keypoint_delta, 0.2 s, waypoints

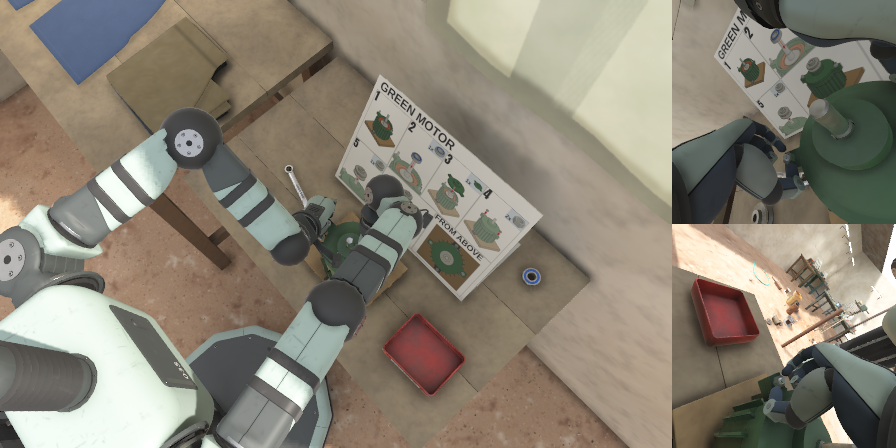R -3 1018 258, -1 100 -5, -34 -5 -94, 10, tips 14 23 90, 15 56 92, 5 36 62, -8 34 55. L -100 1019 372, 1 100 4, -36 4 -93, 11, tips 14 -23 90, 14 -56 92, 5 -37 62, -8 -34 55. Base. Camera 1136, -7 94 34, 100 8 0

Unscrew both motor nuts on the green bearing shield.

R505499498511501492469500519t500500499i500500500m500500499r500500500 L497498503493499509518500475t500500500i500501500m500500500r500500500 B500500500
